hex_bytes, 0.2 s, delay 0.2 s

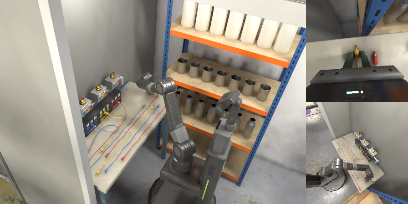R 53 1441 1772, 18 93 33, 87 0 -49, 24. Base. Camera 2256, 3 66 75, 100 -4 0

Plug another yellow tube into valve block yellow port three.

800800800800800800FFB800800800
